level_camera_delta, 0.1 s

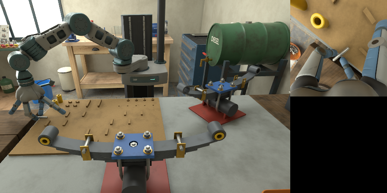R -513 459 704, 0 100 0, -3 0 -100, 18, tips 0 -19 158, 124 0 138, 0 18 158, -123 0 139. Base. Camera 487, -1 46 89, 100 2 0

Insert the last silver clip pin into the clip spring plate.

R494503500500500500501t500500500i500500500m500500500r499500499 B500500500
